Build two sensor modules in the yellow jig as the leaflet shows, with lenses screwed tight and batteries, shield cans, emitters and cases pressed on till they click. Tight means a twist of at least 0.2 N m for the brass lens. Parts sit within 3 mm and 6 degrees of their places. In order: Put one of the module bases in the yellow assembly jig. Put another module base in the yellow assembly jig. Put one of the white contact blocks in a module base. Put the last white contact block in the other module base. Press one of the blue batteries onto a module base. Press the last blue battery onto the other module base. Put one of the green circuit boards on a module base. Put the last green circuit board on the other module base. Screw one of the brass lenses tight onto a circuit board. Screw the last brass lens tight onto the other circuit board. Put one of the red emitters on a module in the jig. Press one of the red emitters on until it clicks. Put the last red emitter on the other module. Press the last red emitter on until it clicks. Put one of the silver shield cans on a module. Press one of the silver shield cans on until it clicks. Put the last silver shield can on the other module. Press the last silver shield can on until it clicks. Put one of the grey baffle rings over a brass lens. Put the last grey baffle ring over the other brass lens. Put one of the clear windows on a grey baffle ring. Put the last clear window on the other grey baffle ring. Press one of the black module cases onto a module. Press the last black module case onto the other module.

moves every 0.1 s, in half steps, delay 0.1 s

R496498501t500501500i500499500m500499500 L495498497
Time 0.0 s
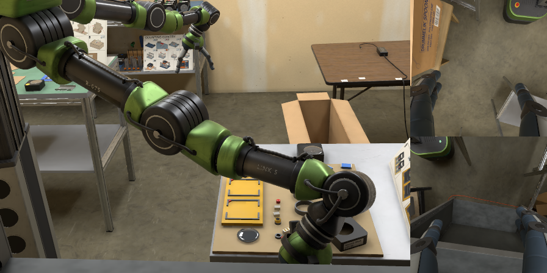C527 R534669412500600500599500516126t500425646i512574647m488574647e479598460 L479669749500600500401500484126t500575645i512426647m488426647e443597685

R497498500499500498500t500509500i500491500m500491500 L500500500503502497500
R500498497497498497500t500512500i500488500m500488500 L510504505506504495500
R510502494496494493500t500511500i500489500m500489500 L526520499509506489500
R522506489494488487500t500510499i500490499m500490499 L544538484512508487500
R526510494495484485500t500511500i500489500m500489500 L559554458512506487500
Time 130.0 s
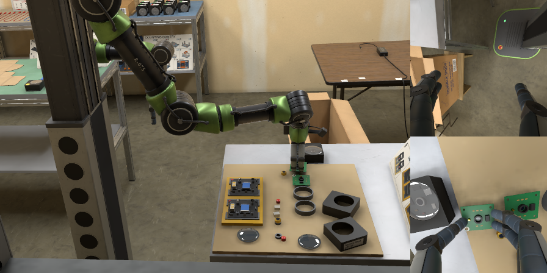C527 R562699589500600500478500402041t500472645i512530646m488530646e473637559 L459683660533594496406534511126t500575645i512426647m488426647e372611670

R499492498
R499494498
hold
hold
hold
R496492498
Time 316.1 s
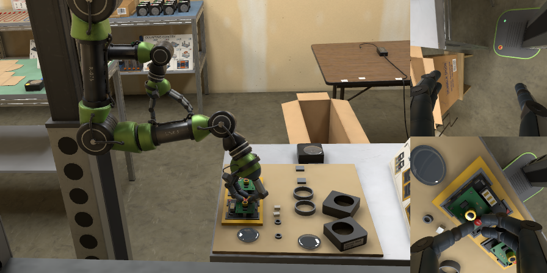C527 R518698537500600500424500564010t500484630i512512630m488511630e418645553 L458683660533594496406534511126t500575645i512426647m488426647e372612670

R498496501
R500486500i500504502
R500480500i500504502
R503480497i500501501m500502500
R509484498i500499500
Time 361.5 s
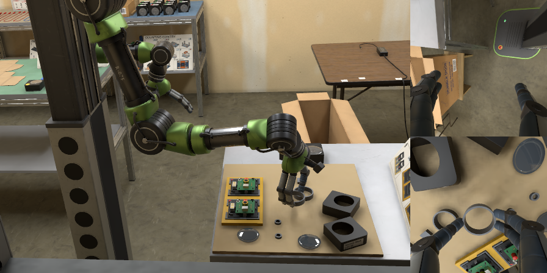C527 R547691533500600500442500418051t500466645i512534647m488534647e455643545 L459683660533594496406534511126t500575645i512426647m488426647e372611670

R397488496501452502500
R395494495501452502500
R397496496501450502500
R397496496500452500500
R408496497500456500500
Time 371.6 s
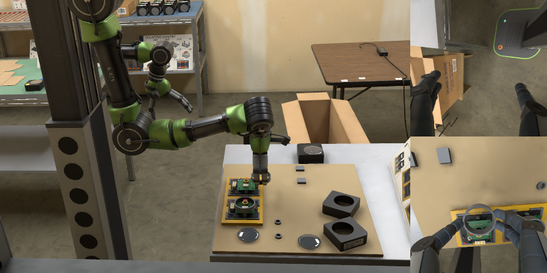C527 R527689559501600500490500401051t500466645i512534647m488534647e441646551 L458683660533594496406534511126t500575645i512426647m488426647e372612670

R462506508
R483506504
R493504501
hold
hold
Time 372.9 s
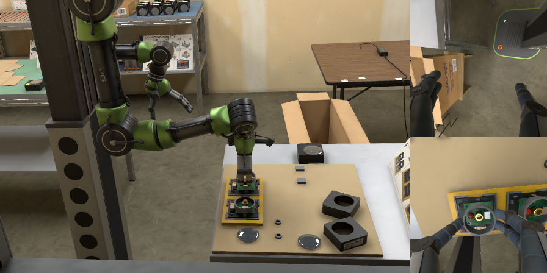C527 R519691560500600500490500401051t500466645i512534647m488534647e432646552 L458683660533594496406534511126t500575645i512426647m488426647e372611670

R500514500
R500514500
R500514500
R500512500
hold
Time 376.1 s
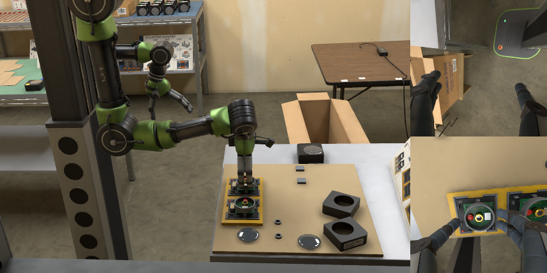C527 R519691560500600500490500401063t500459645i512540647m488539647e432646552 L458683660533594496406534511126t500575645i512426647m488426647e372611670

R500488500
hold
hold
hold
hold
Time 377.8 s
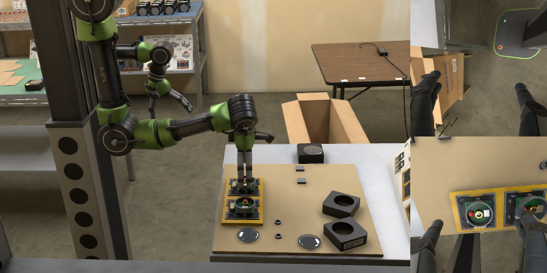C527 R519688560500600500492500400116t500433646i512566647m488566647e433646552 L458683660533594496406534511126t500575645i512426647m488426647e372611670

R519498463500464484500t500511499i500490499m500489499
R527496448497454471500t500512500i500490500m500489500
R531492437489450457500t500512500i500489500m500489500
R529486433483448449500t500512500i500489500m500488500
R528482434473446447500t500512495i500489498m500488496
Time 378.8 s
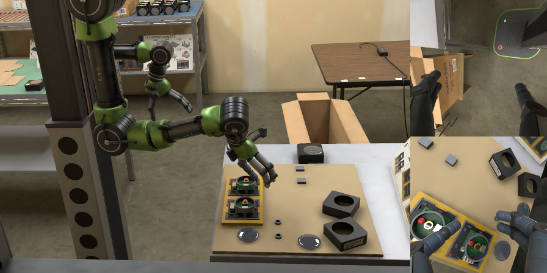C527 R530683540548587490548465419058t500462637i512537638m488537638e430646553 L458683660533594496406534511126t500575645i512426647m488426647e372611670

R520488459446434483500t500500499i500499498m500500499
R520492462447434490500
R519494463446434496500m500502499
R520496465446432501500
R520498465447432509500
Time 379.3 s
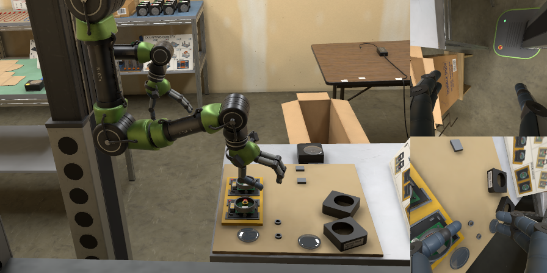C527 R535681531563577486571436470056t500463635i512536637m488536637e431646552 L458683660533594496406534511126t500575645i512426647m488426647e372611670

R520500465448432513500
R521502463450432519500
R520504462453434525500
R524506461456434532500
R525510458462434538500
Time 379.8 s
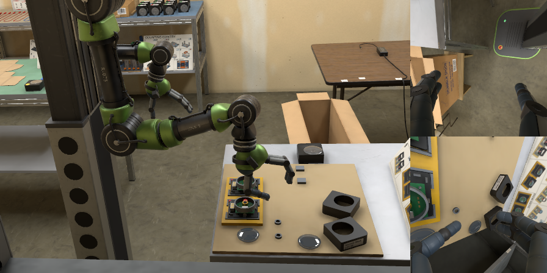C527 R539682523559580489580446527057t500462635i512536636m488536637e438646551 L458683660533594496406534511126t500575645i512426647m488426647e372611670

R529514454465436545500
R531520450472438550500
R533524446479442555500
R537528442487446561500
R539530438496452566500
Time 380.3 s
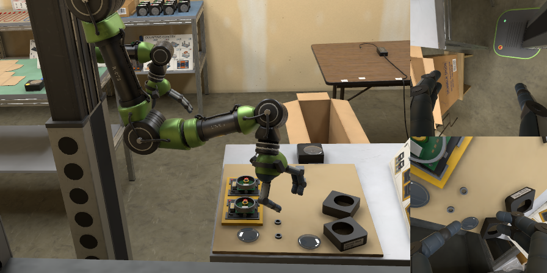C527 R544686515536593493573476564057t500462635i512536636m488536637e452644548 L458683660533594496406534511126t500575645i512426647m488426647e372611670

R541530437501452562500
R538532434504446551500
R533536437503442534500
R529538444503438519500
R522536455501446507500
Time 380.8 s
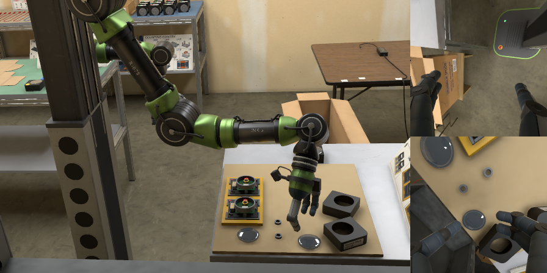C527 R552694501500600500546499589057t500462635i512536636m488536637e476634540 L459683660533594496406534511126t500575645i512426647m488426647e372611670

R514528470500460500500
R509520482499474498500
hold
R502506496
hold
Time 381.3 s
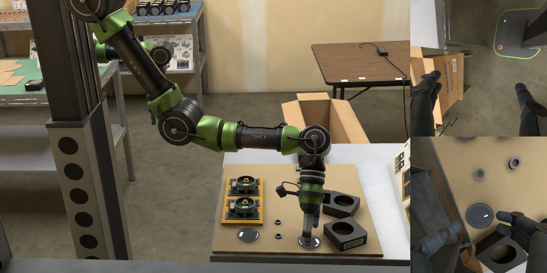C527 R554698497499600501528500596057t500462635i512536636m488536637e477634538 L458683660533594496406534511126t500575645i512426647m488426647e372611670

hold
hold
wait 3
R498504504
R498512504499498498500
R498520504
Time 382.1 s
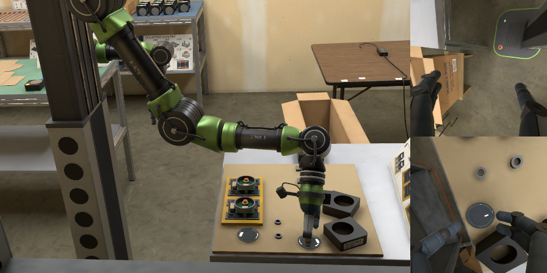C527 R554698497500600500528500596057t500462635i512536636m488536637e477634538 L459683660533594496406534511126t500575645i512426647m488426647e372611670

R498522504
R498522501
R498518501
R498514501
hold
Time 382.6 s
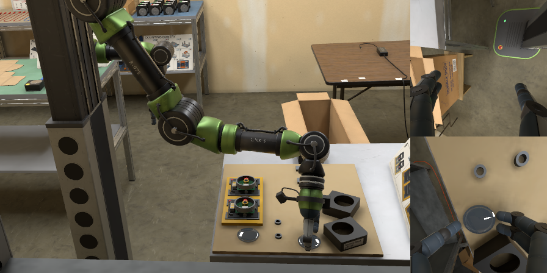C527 R554703497500600500527500596057t500462635i512536636m488536637e477634539 L459683660533594496406534511126t500575645i512426647m488426647e372611670

R498504501
Rt500504494i500496494m500496494
R497502500t500505494i500495494m500495494
R497502500t500505495i500495495m500495495
R497504500t500505498i500495498m500495498
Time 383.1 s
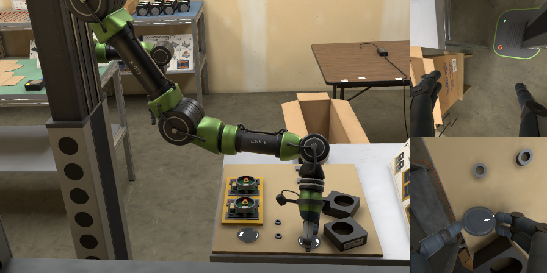C527 R554704497500600500527500596048t500467630i512532631m488532631e477634539 L459683660533594496406534511126t500575645i512426647m488426647e372611670

R498504501t500504500i500496500
R500504500t500505500i500495500m500495500
R498506501t500501499i500499499m500499499
Rt500504499i500497499m500497499
Rt500506497i500496498m500496498
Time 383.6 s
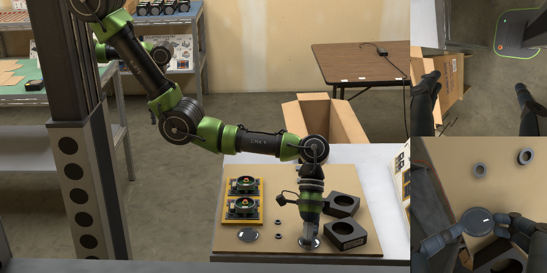C527 R554704497500600499527500596043t500469630i512530631m488530631e477634539 L458683660533594496406534511126t500575645i512426647m488426647e372611670

hold
Rt500506498i500495498m500495498
Rm500495499
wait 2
Rt500505499i500495499
Rt500504500i500496499m500496499
hold
Rt500503500
hold
Rm500497499
hold
Ri500497499
R497502500
R497498500
R494488502503496500500
R485472513501490502500
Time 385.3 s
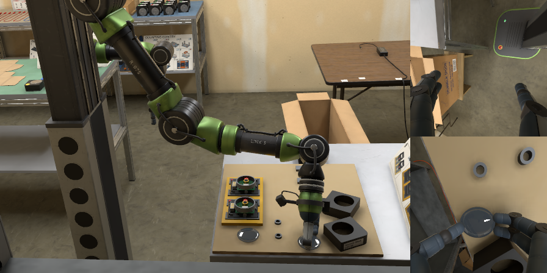C527 R554704497500600499527501596044t500469629i512530631m488530630e477634539 L458683660533594496406534511126t500575645i512426647m488426647e372611670

R473454523500480500500
R453444543500464500500
R433442560500450500500
R416454574500436500500
R405468583500428500500
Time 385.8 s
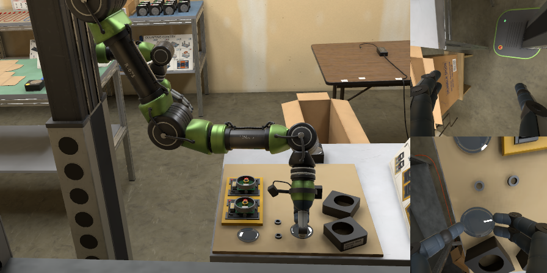C527 R547696504500600500508500600044t500469629i512530630m488530630e462641544 L459683660533594496406534511126t500575645i512426647m488426647e372611670

R399482588500424500500
R398490590500420500500
R398492590500420500500
R401490587500424500500
R413490577500434500500
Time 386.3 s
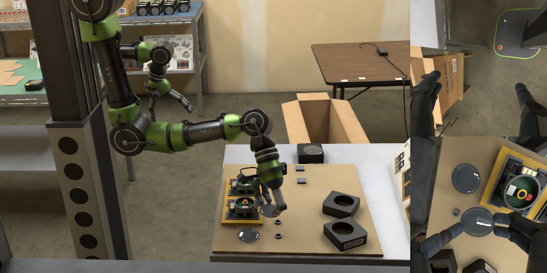C527 R530693519500600500462500592044t500469629i512530630m488530630e439646551 L458683660533594496406534511126t500575645i512426647m488426647e372612670

R428492561500446500500
R451498542500462500500
R471504525502478499500
R488506513503488500500
hold
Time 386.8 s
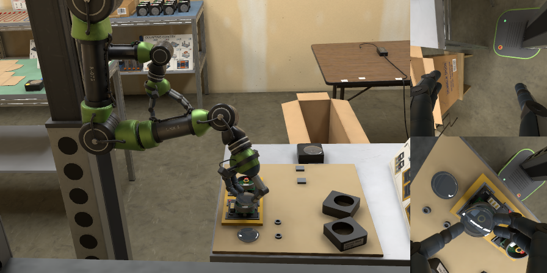C527 R516692531501600499432501573044t500469629i512530630m488530630e419646553 L458683660534594496406534511126t500575645i512426647m488426647e372611670

hold
hold
hold
hold
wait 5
R502500499
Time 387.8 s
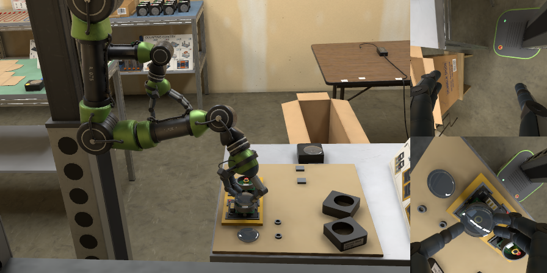C527 R516692532500600500430500572044t500469629i512530630m488530630e418645554 L458683660533594496406534511126t500575645i512426647m488426647e372611670

hold
hold
R500500500
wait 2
R498502501
R497504503
R497506503
R497508503
R498508501
R500508500
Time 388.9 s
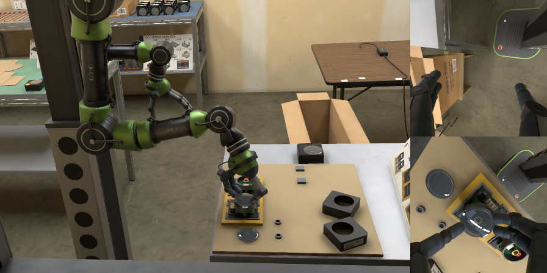C527 R516693532500600500430500572044t500469629i512530630m488530630e418645554 L458683660533594496406534511126t500575645i512426647m488426647e372611670

R500508500
R500508500
hold
hold
hold
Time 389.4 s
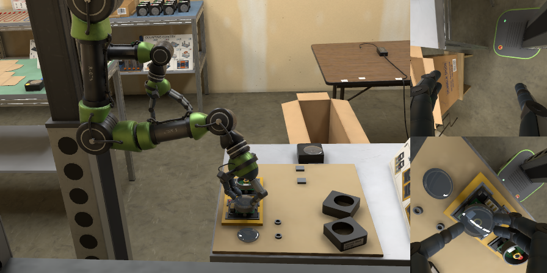C527 R516695532500600500430500572044t500469629i512530630m488530630e418645554 L458683660533594496406534511126t500575645i512426647m488426647e372611670

Rt500504499i500496499
R500498500
Rt500501500i500499500m500499500
R500496500t500499500i500501500m500501500
R500494500t500498500i500503501m500502501
R500494500t500496502i500504503m500504503
R500492500t500493507i500507507m500507507
R500492500t500494507
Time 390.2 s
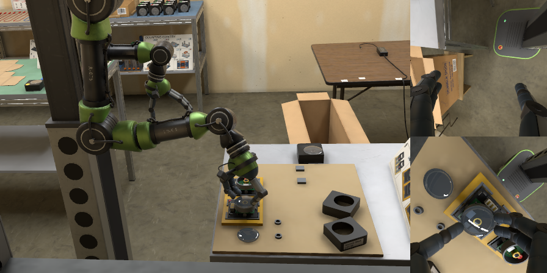C527 R516694532500600500430500572049t500467631i512533632m488533632e418645554 L458683660533594496406534511126t500575645i512426647m488426647e372611670

R500488500
R500486497
R499480490500498500500m500500501
R500476479498496501500t500503496i500496496m500496496
R502482453498490501500t500503500i500497500m500497500
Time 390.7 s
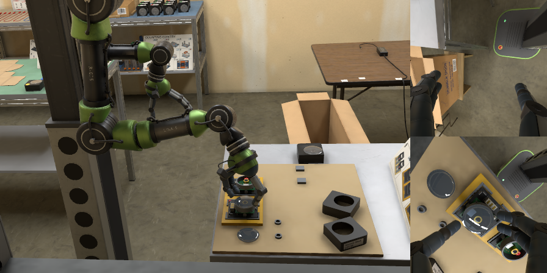C527 R516692532500600500430500572059t500461637i512538638m488538638e418645554 L458683660533594496406534511126t500575645i512426647m488426647e372611670

R503494426498486501500t500503496i500497496m500497496
R504512402500482500500t500502500i500499500m500499500
R504526391499480498500t500501497i500499497m500499497
R504534400499480498500t500501500i500499500m500499500
R502538419499484498500t500499500i500501500m500501500
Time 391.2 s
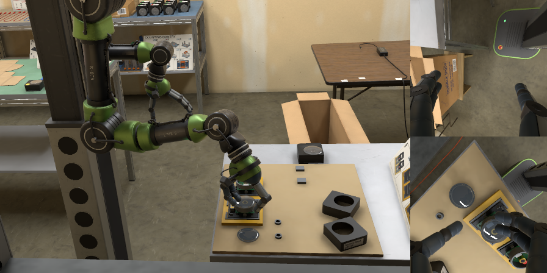C527 R516691518500600500424499565051t500465634i512534635m488534635e422646555 L458683660534594496406534511126t500575645i512426647m488426647e372611670

R501532449t500499499i500500499m500501499
R501524473
R499516490i500500499m500500499
hold
hold
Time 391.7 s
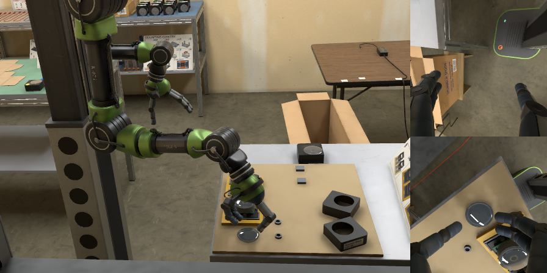C527 R517697507500600500419500559052t500465632i512534633m488534633e425646555 L458683660533594496406534511126t500575645i512426647m488426647e372611670

hold
R500500500
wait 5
R500508500
R500516500500498500500
R498524501
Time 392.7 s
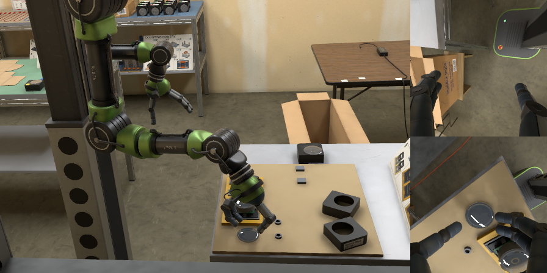C527 R517698507500600500419500559052t500465632i512534633m488534633e425646555 L458683660533594496406534511126t500575645i512426647m488426647e372611670

R498528501
R498526501
R500524500
R500518500
hold
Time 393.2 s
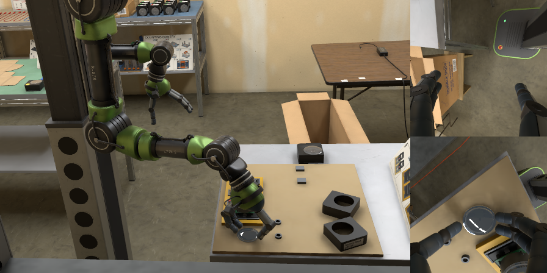C527 R517704507500600500419500559052t500465632i512534633m488534633e425646556 L458683660533594496406534511126t500575645i512426647m488426647e372611670

hold
hold
R498502501t500505497
R500504500
Rt500505498
R500502500t500504499
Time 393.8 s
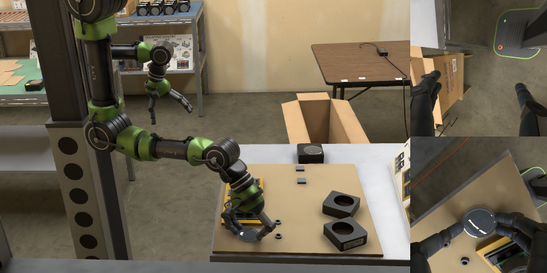C527 R517705507500600500419500559047t500470630i512534633m488534633e425646556 L458683660533594496406534511126t500575645i512426647m488426647e372611670

Rt500505500
Rt500505500
Rt500505500
Rt500502500
Rt500502499i500497500m500497500
Rt500503498i500496499m500496499
hold
R498504501t500504499
R498506501t500504499
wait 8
R498500501
R498490501
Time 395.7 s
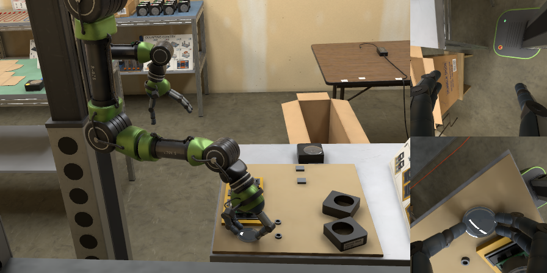C527 R517704507501600500419501559044t500473629i512534633m488534633e425646556 L458683660534594496406534511126t500575645i512426647m488426647e372611670

R498474501
R500458506
R501440520
R501434541
R503436571
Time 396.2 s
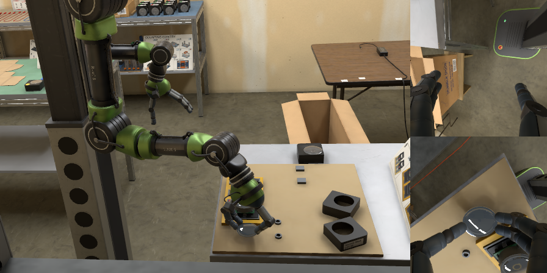C527 R517698509500600500419500559043t500473629i512534633m488533633e424646556 L458683660533594496406534511126t500575645i512426647m488426647e372611670

R505446601
R507462625501500502500
R506478640
R507490647
R507494649
